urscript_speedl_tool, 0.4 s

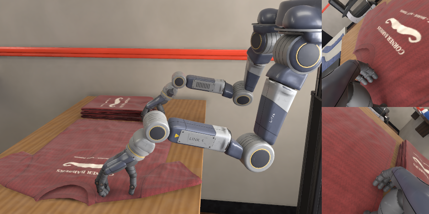R -35 493 1436, -1 100 0, -99 -1 14, 57, tips 15 11 124, 21 83 125, 4 83 125, -12 83 122, -28 86 110. L -124 493 838, 0 100 0, 99 0 -15, 57, tips 15 -10 124, 21 -82 125, 4 -82 125, -12 -84 122, -28 -86 110. Base. Camera 1309, 0 28 96, 100 0 0

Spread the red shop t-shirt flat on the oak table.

speedl(in_tool([-0.002, 0.001, 0.003, 0.00, 0.00, 0.00]), a=5) # right
rq_move(130) # right
set_thumb([0.000, 0.014, 0.000]) # right
set_index([0.000, -0.012, 0.000]) # right
set_middle([0.000, -0.013, 0.000]) # right
set_ring([0.000, -0.012, 0.000]) # right
set_little([-0.001, -0.011, 0.000]) # right
speedl(in_tool([0.001, -0.001, 0.002, 0.00, 0.00, 0.00]), a=5) # left
rq_move(130) # left
set_thumb([-0.001, -0.014, 0.000]) # left
set_index([0.000, 0.013, 0.000]) # left
set_middle([0.000, 0.013, 0.000]) # left
set_ring([0.000, 0.013, 0.000]) # left
set_little([-0.001, 0.011, 0.000]) # left
set_base([0.000, 0.000, 0.000])
